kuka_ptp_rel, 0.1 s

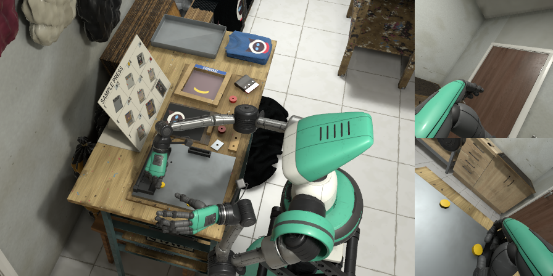R joints 88 14 -68 55 99 -77 -56, 600 11 56, 1 -1 -100, -4 100 -1, 15, tips 17 25 106, 17 68 108, 6 43 74, -10 40 66, -21 39 60. L joints 57 14 8 144 -11 -93 67, 450 326 457, 99 -12 -9, -15 -89 -44, 96, tips 15 12 123, 21 -106 124, 4 -106 125, -13 -107 122, -28 -104 102. Torso joints 219. Base. Camera 202 980 1640, 14 -61 -78, -96 -27 4

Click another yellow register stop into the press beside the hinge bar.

R: GRIP(11.6)
R: SET_thumb({thumb_x 0.0, thumb_y 1.0, thumb_z 0.1})
R: SET_index({index_x 0.0, index_y -1.5, index_z 0.0})
